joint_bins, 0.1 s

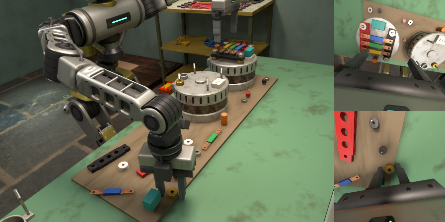R joints 92 33 -113 39 -72 78 -109, 593 -366 862, 0 0 -100, 92 40 0, 37. L joints 114 41 -96 96 -71 97 -124, 444 177 1053, 0 0 -100, 0 -100 0, 110. Torso joints 370. Base. Camera 890 -689 1338, -56 64 -52, 79 61 -10

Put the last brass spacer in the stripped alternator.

129 129 128 131 127 127 130 45 128 128 128 128 128 128 128 255 128 128 128 128
